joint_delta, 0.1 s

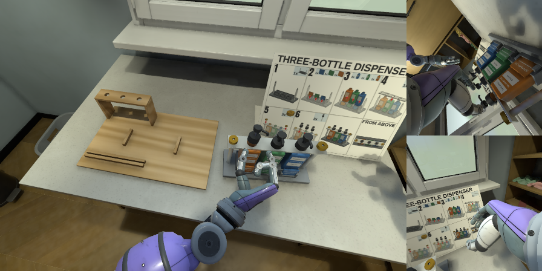R joints 127 118 -115 124 58 -35 78, 397 -444 243, 44 44 -78, 71 -71 0, 39, tips 14 20 124, 23 74 125, 7 74 126, -10 40 66. L joints 20 15 -60 109 -98 -21 3, 384 -117 171, 98 -5 20, 5 100 1, 26, tips 15 -19 124, 15 -75 126, 6 -44 74, -10 -41 66. Torso joints 457. Base. Head 3 54. Camera 147 4 574, 58 3 -81, 5 -100 0

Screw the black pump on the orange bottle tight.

R500500500500500500500501t500500500i500500500m500500500r500500499 L502501498500495494512501t500500500i500500500m500500500r500500499 B500500500 E500499
